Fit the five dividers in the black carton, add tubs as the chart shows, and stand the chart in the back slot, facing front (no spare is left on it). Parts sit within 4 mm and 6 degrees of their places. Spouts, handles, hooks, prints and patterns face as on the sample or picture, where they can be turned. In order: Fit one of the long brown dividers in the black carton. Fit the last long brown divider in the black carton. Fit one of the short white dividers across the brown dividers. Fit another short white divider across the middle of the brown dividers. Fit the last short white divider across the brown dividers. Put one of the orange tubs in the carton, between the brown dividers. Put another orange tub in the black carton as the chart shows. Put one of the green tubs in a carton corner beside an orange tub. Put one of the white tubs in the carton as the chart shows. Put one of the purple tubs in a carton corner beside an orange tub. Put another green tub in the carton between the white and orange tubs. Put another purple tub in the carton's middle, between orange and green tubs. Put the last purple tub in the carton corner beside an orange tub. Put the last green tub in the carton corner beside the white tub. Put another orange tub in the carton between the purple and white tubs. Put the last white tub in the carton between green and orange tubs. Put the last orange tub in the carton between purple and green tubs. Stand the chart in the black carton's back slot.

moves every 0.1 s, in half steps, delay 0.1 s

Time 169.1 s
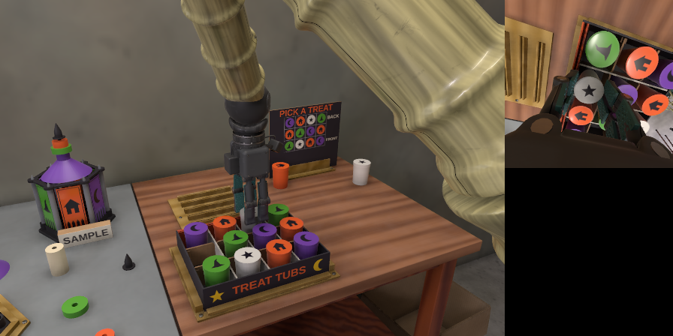C523 R497603433501600500540500408046e484465344

R501512498
hold
R500506500
hold
hold
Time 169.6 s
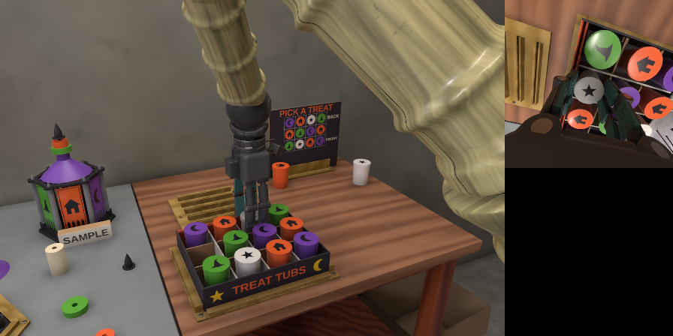C523 R497604433501600500540500408046e484466345

R500500500
hold
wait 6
R500500500500500500510
R500500500500500500503
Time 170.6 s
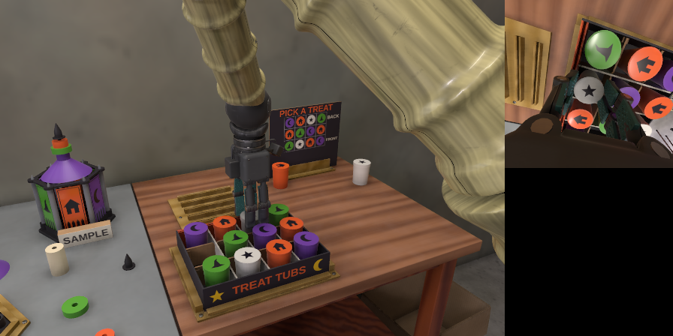C523 R497604433501600500540500408046e485466345

R500494500
R501472498
R501456503503498499500
R506468519503488499500
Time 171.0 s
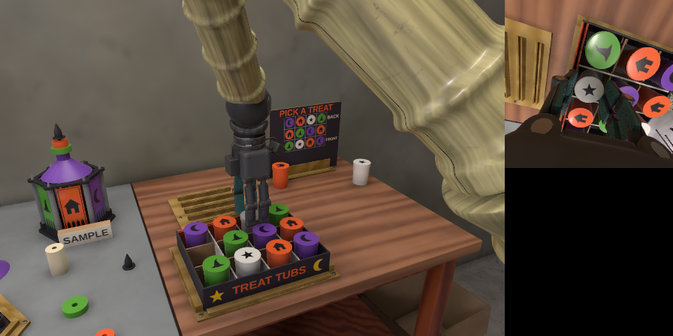C523 R497601434501600500540500408049e486464342

R513490538502476501500
R516502555502468501500
R519500561503464499508
R517496560504464501500e531494557
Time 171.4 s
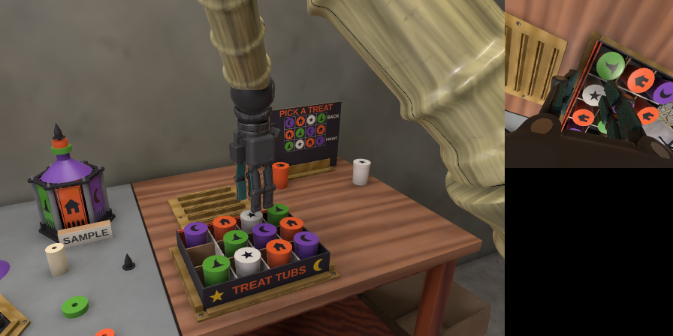C523 R500598443500600502557501418049e492461353

R517498560504464501500
R519500561504462501500
R519500561504462501500
R520498560506464499500
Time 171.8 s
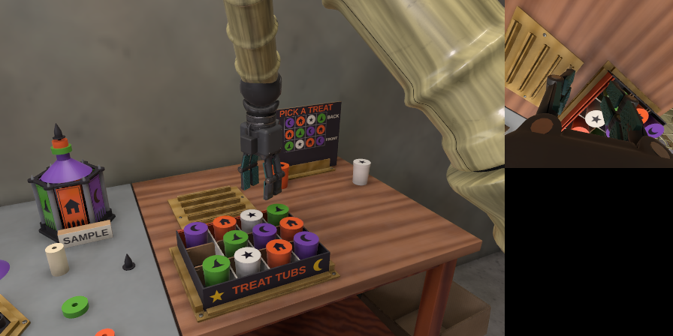C523 R504598457499600504578503437057e501460366

R519498561506464499500
R517500560504464498500
R519500561504464498500
R519498561506464499500
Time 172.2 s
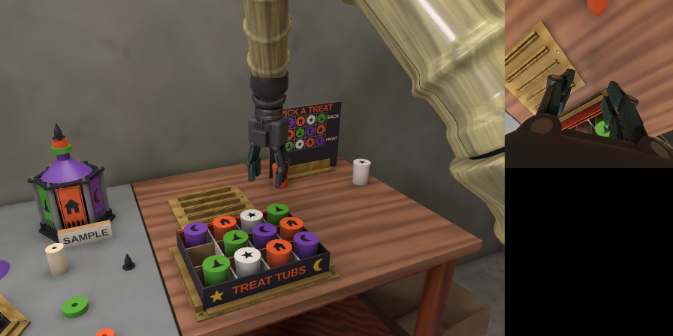C523 R508598470499600507592504462057e509460378

R518496558506462499500
R520498560506462499500e536508546
R519500561507464497500e535512545
R517500560505464496500e540512544
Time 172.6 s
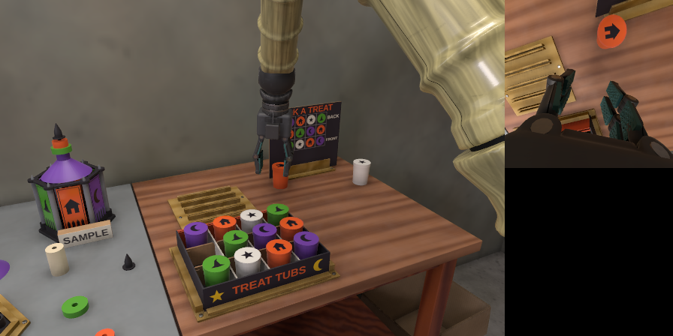C523 R513598484498599510599503490057e518462389

R518498558504464498500e542512545
R520496560506464499500
R518498556507468497500
R512500542505474496500
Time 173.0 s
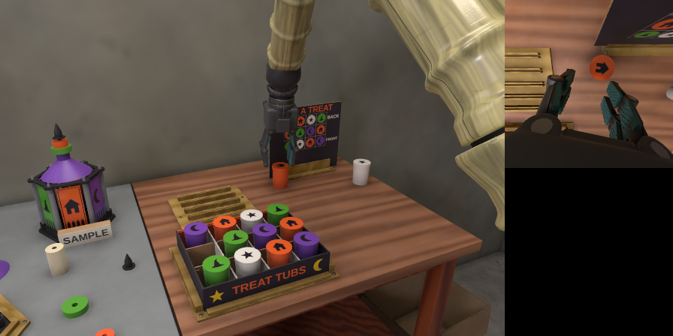C523 R517598498497599512598501518057e527465399

R507498529504482498500
R505496513
hold
R499498497
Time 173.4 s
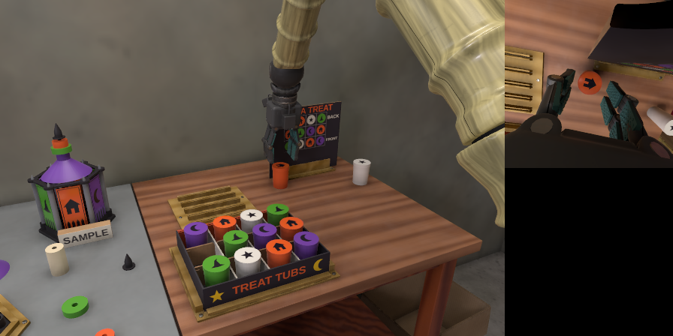C523 R518598504497599514596499529057e530466402

R499500497500500500500
R501504498
R501518503
R499534504500502500500
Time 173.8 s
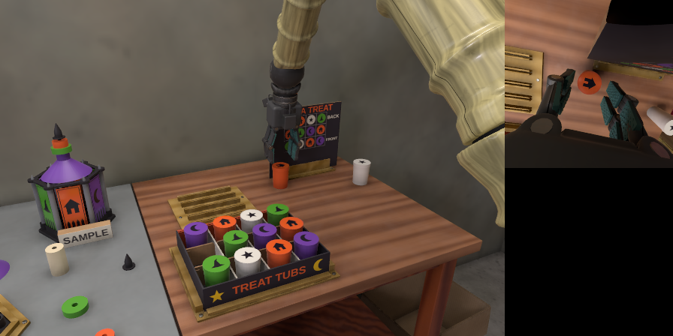C523 R519599503497599514596499529057e530467403

R499536504
R499528502
R500516500
R499506497
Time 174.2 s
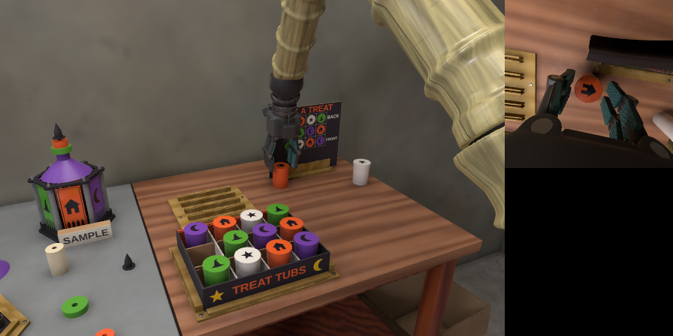C523 R518606505497599513596499528057e529470406

R499500497
hold
R501500498500500500484
hold
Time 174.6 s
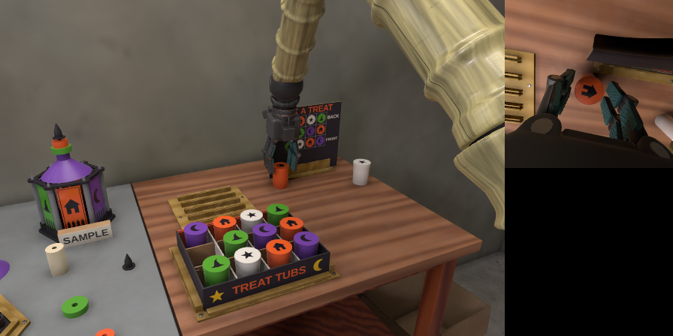C523 R518607505497599513596499528057e529471406

hold
hold
R500498500
hold
hold
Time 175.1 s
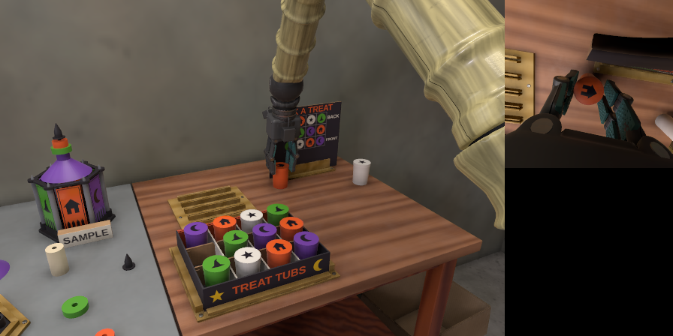C523 R518607505497599513596499528046e529471406

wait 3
R501496498
hold
hold
R499494497
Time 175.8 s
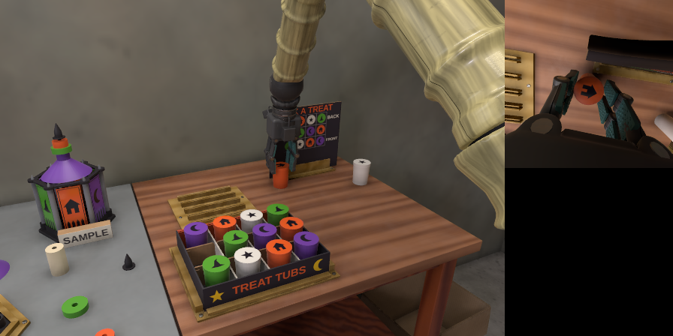C523 R518607505497599513596499528046e529471406

R501478496500498500500
R502456494500494500500
R502432489500484500500
R501416484500474500500
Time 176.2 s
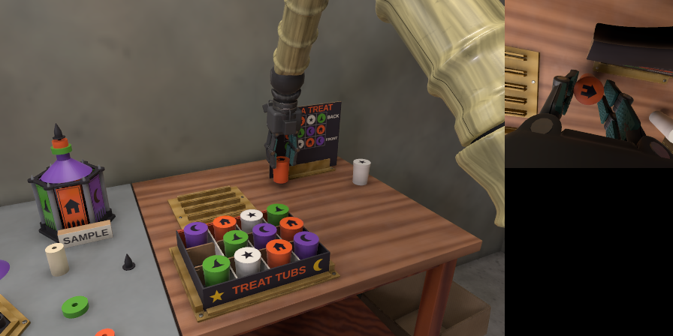C523 R519598504496599513594499534046e532465403

R499412477500468500500
R494422467500466500500
R482446449500464500500
R470468431500464500500
